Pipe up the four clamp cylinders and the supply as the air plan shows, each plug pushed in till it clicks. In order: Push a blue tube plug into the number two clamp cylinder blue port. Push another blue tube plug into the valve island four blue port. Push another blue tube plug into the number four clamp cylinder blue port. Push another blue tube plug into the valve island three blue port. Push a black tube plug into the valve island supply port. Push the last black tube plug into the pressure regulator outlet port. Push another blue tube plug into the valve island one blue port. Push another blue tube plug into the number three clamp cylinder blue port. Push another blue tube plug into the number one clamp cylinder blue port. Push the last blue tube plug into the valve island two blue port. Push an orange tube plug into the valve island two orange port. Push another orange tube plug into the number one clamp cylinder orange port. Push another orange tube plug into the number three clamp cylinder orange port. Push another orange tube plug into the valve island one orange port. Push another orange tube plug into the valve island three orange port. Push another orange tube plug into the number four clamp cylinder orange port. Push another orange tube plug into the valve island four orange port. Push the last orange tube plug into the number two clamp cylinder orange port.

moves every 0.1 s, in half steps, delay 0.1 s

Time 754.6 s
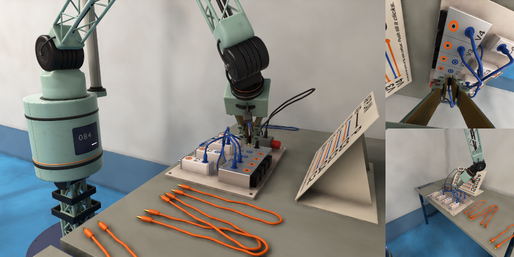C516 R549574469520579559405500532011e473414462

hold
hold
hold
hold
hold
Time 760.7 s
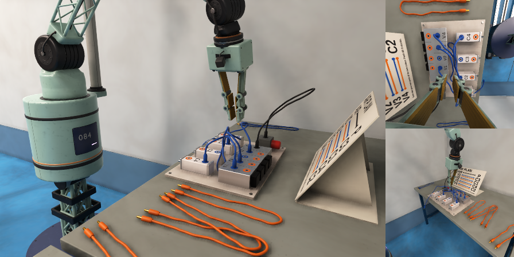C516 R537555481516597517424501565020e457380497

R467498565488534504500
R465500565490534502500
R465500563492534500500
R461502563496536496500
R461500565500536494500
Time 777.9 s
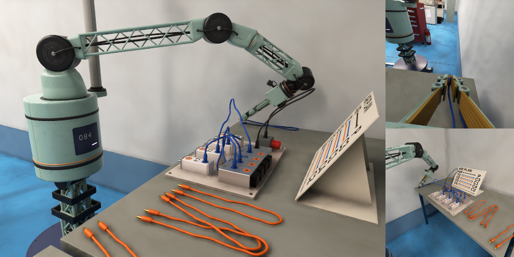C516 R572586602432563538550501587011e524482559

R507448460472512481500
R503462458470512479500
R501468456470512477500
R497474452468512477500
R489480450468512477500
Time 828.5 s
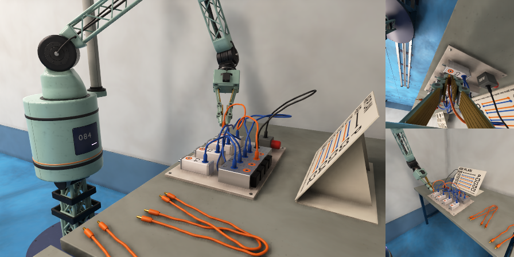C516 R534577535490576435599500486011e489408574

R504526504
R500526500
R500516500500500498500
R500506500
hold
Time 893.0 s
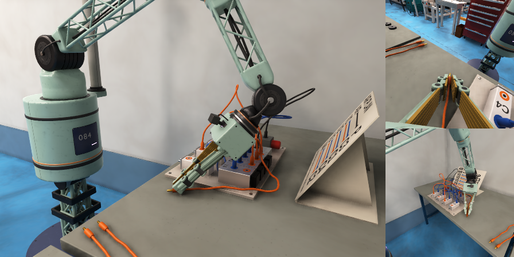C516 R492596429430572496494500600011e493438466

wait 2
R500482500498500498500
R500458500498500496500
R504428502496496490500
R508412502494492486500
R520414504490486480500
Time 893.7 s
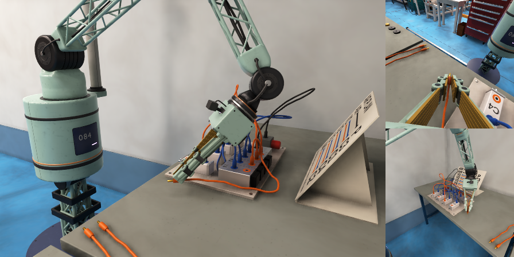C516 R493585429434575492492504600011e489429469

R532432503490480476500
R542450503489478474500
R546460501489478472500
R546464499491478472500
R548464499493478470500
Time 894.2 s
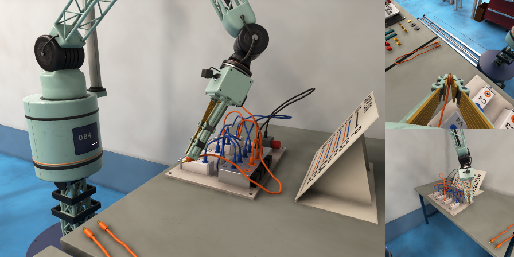C516 R503569430456586474476517596011e477404482

R552464499495478468500
R552464499495478468500
R554464497497478466500
R554464495497478466500
R554464493499480466500
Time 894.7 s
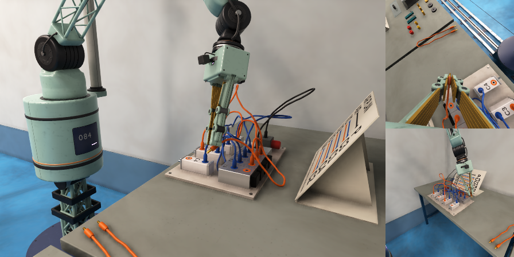C516 R519559429491592463462531587011e462386491

R556466493501480466500
R556464493503478466500
R558462491503478464500
R556462491505480464500
R554466493507480466500
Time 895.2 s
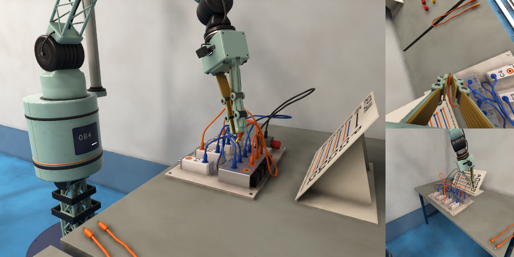C516 R533550428522591465458541581011e453379491

R542470497507480468500
R528474501507482470500
R508478506508486476500
R486490516508488480500
R465486527510488478500
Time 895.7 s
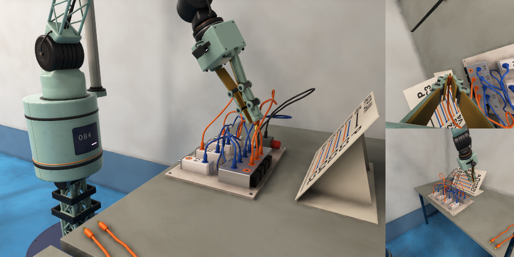C516 R541542428548584475456547576011e444375487

R435492547513484474500
R419492556521484472500
R415500558525486472500
R419514554532488475500
R425526547534490477500
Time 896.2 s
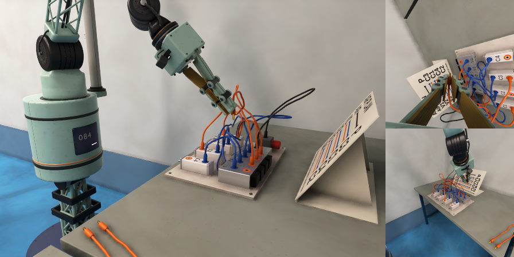C516 R522540442569572492460547579011e431370481

R433542539538490481500
R439554535538494483500
R435564535538498487500
R431572539536500493500
R431576539530502501500
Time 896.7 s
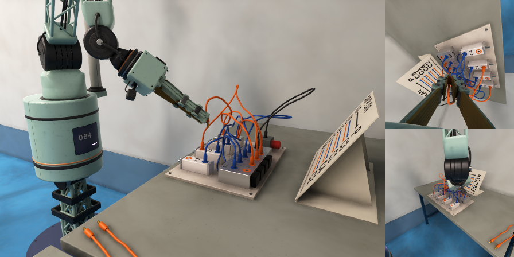C516 R504552453579560514464526589011e428382456

R437580541526504509500
R455582535520502514500
R474580524516498514500
R490566516514496512500
R498544506510498510500
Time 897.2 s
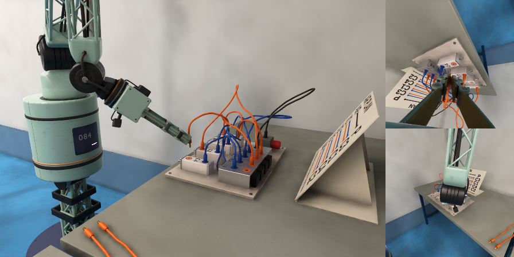C516 R492572462575561525464506593011e432401435

R500522502
R502510500502500504500
R500504500
R500502500500500502500
hold
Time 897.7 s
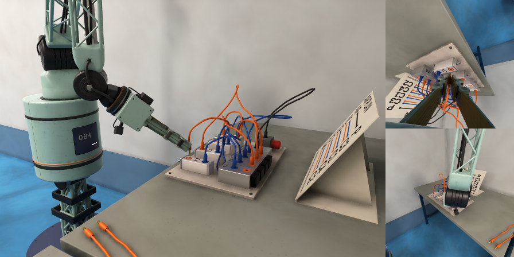C516 R492577462573563528464500593011e435406432

hold
hold
R498508500
R498518500
R500526500
R500526500
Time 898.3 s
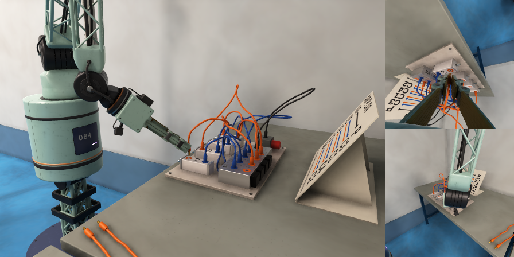C516 R492579463572563528464500593011e436407432

R500516500
hold
R500504502
hold
R500502502500500502500
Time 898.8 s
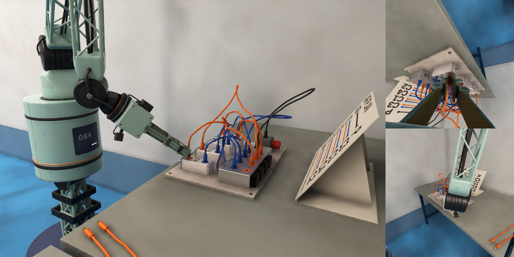C516 R492582463573563528464501593011e437411429

R502500500496500512500
R502498500490500522500
R502496500489500528500
R500494500487500530500
R502496502487500528500
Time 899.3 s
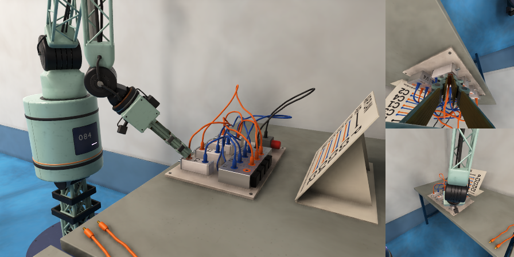C516 R492582463564573525463500593011e440402440

R502498502488502524500
R500502500492502516500
R500506500
R498512500
R498516500
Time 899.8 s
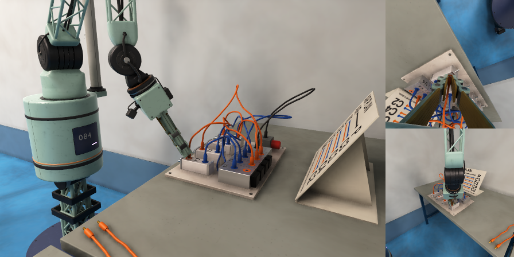C516 R493582463549585518464501593011e444392456

R500516500
R500514500
hold
R500512500500500502500
hold
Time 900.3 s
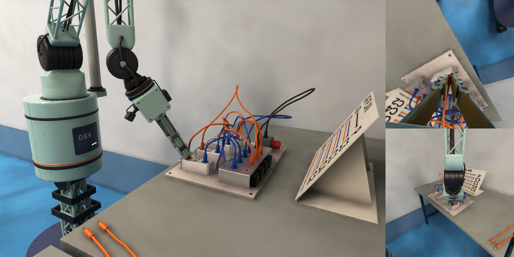C516 R493583463550585518464501593011e444393453

hold
R500506500498500502514
R500500500500500502509
hold
R500498500500500502500
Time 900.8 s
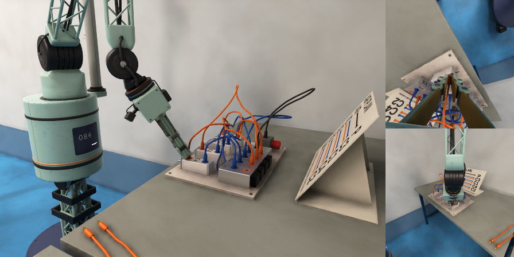C516 R493583463550585519463501593014e444393454

hold
hold
hold
hold
R492484498498502500500
R482466494498504498500
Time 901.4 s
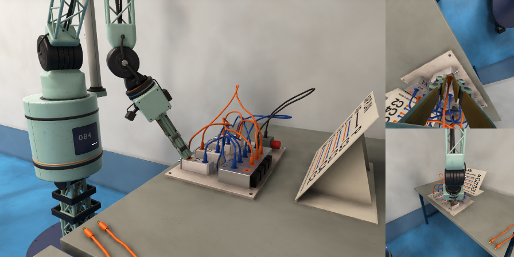C516 R493582463549585519463501593021e444393454

R468438491496506496500
R460426483492508498500
R462438477484508508500
R469468467478506520500
R479490460479504528500
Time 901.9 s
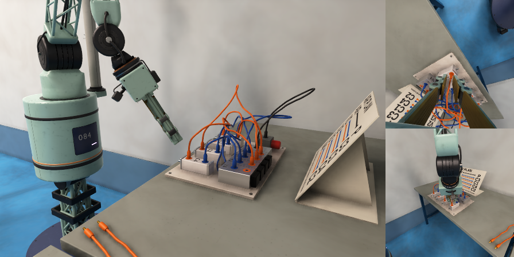C516 R484567459550586509469508595021e430378464

R479494458479506532500
R481496458479508534500
R483496458479510534500
R481494456479512534500
R483494454479512536500
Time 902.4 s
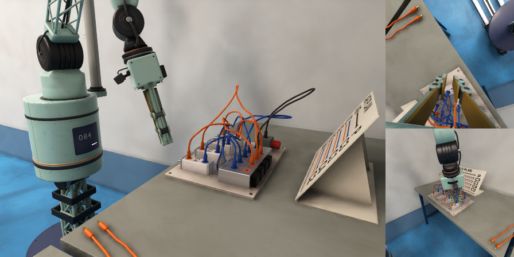C516 R478566447523597489471517594021e433371480

R485492454479512536500
R487492454479514534500
R487496454479516534500
R487498454481518534500
R487500454485520534500
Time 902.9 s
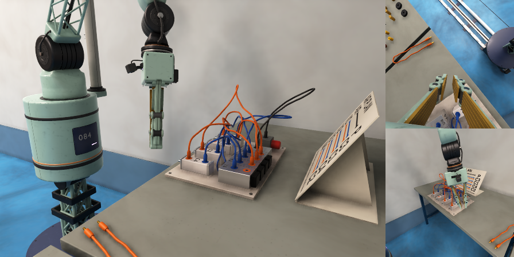C516 R473565436495597474476524594021e441374484

R487502456487522532500
R485504456489522532500
R485504456491524532500
R485504456495526530500
R485504456497528528500
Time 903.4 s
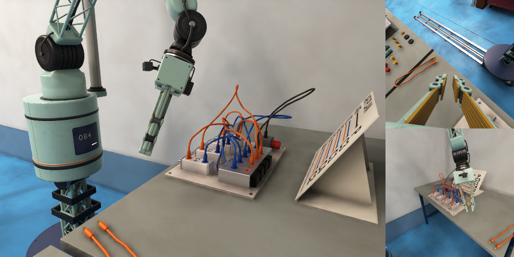C516 R469565423460587472490526596021e457389476

R485504456499528526500
R485506456500530524529
R483506454502530524500
R483506454504530522500
R483506454506532520500
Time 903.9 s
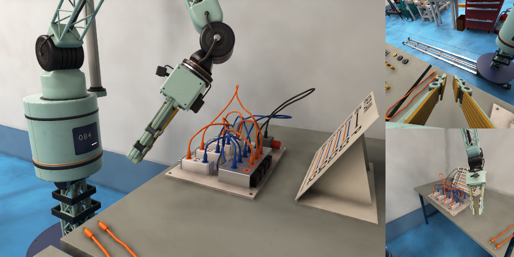C516 R465566413439578486509524597027e464402464

R481506454508532518500
R481506452510532516500
R481506454512532514500
R479506454514532514500
R477506454514532512500
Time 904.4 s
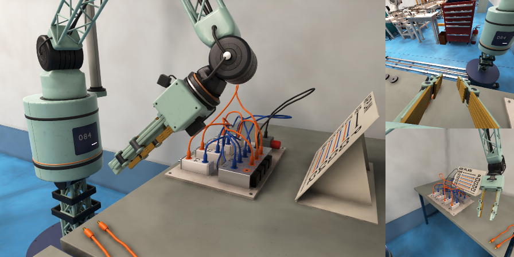C516 R460566399428568517538517591050e463424439

R477508454516532510500
R477508454518532508500
R477516454522530508500
R475526458522528506500
R479552466520522506500
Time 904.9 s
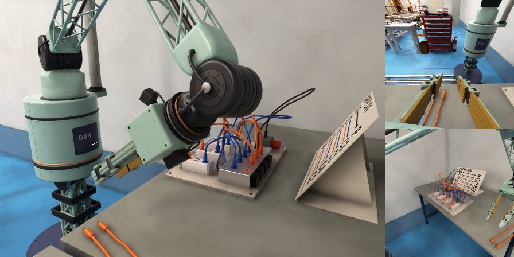C516 R454568387434557548562506578050e454447417

R486570478516516506500
R494570488510508506500
R496552498506502504500
R500530502
R500516500
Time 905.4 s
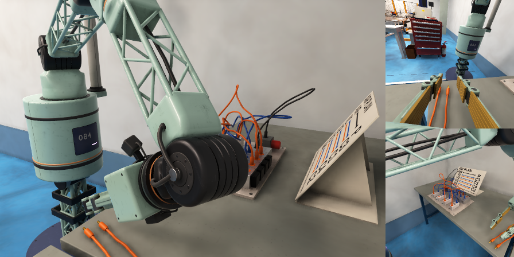C516 R452582383438550561570500572050e453466408

hold
hold
hold
hold
hold
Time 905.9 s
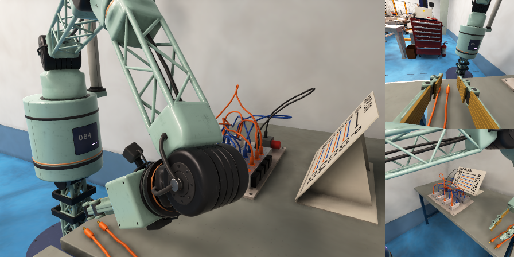C516 R452584383437549560569500572050e453468408

R500520502498500498472
R498538502496498496500
R498546502498498498500
R500540500
R500534500
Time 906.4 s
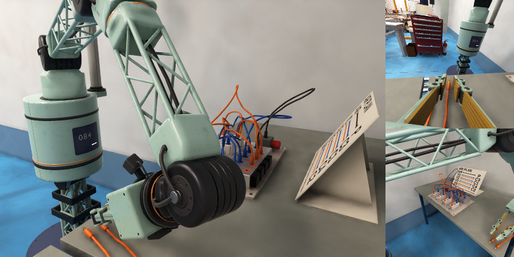C516 R452592383437551559569500573021e454473407

R500524500
R500516500
hold
R500502500
R500500500500500500478
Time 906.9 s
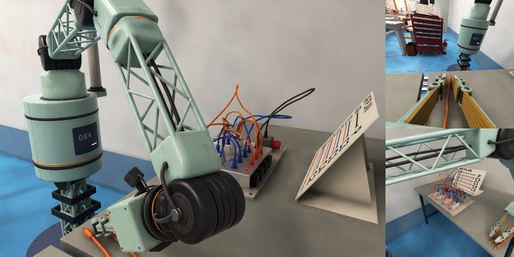C516 R452596383437551559569500573021e454476407

R500500500500500500500
hold
hold
hold
hold
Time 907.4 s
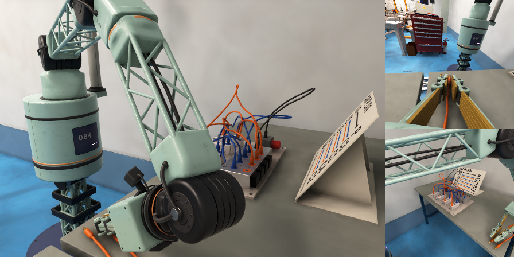C516 R452596383437551559569500573011e454475407

hold
hold
R502482502
R504460502
R516430506500498496500
R530414509502494492500
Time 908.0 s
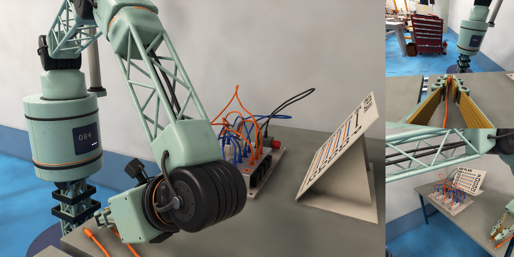C516 R452590383438551559569500573011e454472408

R542418515504486484500
R544434517506480478500
R540450515507476474500
R534458513507476472500
R532462511507478470500
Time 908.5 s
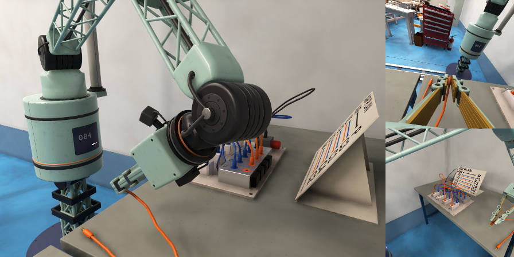C516 R464571388439562550551483584011e458447420

R532462511507478470500
R532464513507478470500
R532466515507478470500
R530466513507478470500
R532470513505478470500
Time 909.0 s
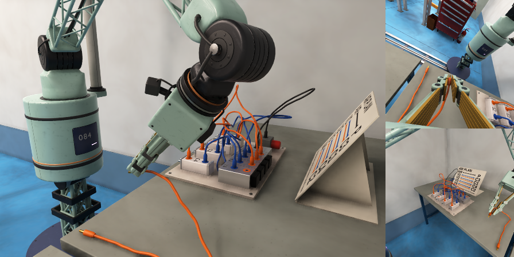C516 R472562391446573543527467590011e457432427

R532474517505478472500
R534480519507476472500
R534484521507476470500
R534488523507478470500
R536492523507478468500
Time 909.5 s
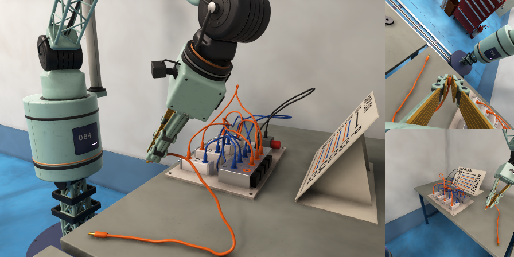C516 R481557396458583537496458591011e454418436

R538496523507478468500
R536496525507478470500
R536496525507478470500
R536498525507478470500
R538498525507478468500
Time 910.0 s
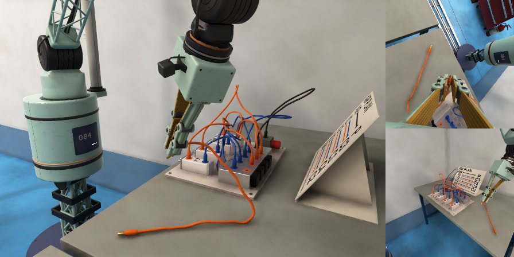C516 R491556403473590535465457583011e451408443

R538498525507478468500
R536498523507478468500
R536500523507478470500
R536498523507478470500
R538500525507476470500
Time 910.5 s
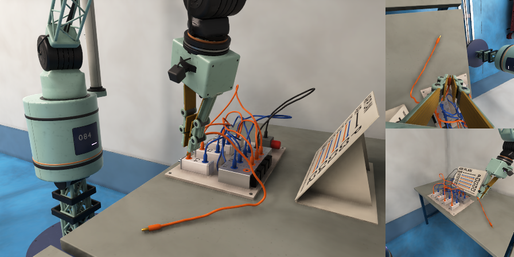C516 R502556411491592537434467568011e448402447

R538502525509476468500
R538502523509478468500
R536502523509478468500
R538502523509478470500
R542506523509478470500
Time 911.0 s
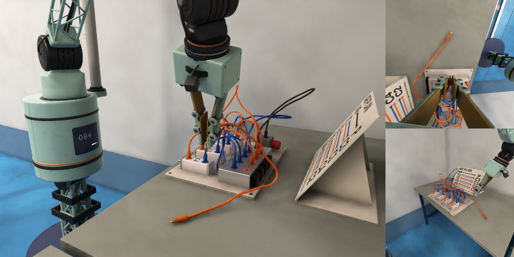C516 R512556418507590543414483548011e447401447

R550510525509478470500
R561516531507478470500
R577524537506486478500
R589534540504494486500
R579548538
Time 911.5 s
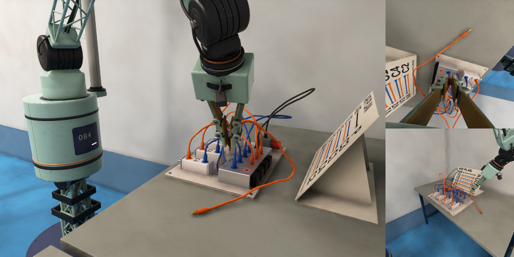C516 R527560425516585550405499532011e453407446

R561554533
R536552523
R518544514500502496500
R506526506
R502512502
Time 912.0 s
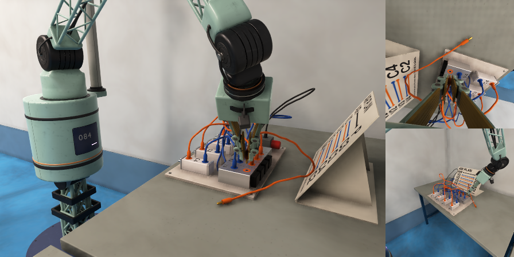C516 R539573432517584551405500532011e464417446

hold
hold
hold
hold
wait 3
R502510500
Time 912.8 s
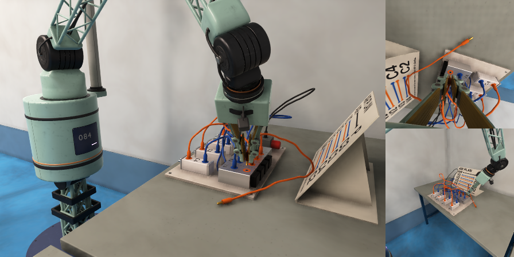C516 R539574432518585550405501532011e464417446

R502522498
R502530498
R500526498
R500514498
R500506500
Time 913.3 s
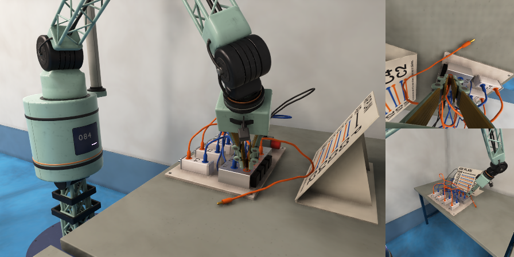C516 R539579432518584551405500532011e466421444

hold
hold
R500508500
R500516500
R500518500
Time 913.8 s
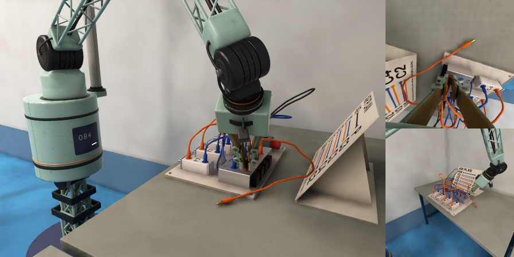C516 R539580432518584551405501532011e466422444

R500516500
R500518502
R500516502
hold
hold
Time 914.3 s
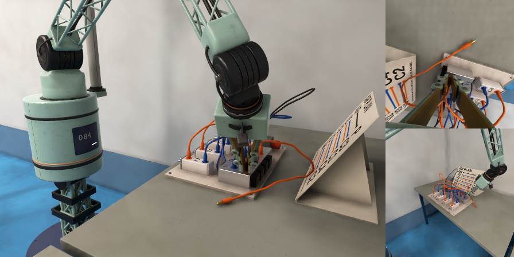C516 R539582432518584551405501532011e466423443

hold
R500506500498500502514
R500500502498500502509
R500498502
hold
hold
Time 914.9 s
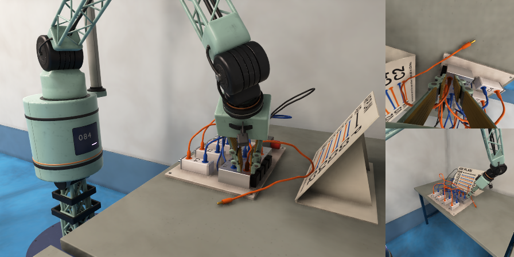C516 R539582432518584551405501532021e466423443

hold
hold
hold
R498484490
R494464480
R487438466
